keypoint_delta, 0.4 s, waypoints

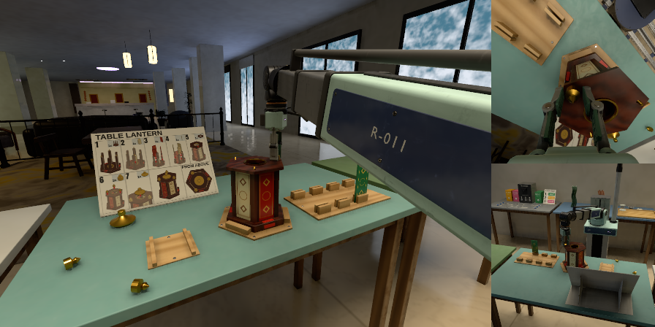R 93 161 699, 0 100 0, -36 0 -93, 33. Camera 365, 0 26 97, 100 2 0

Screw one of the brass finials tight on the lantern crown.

R500500499447500494553500510
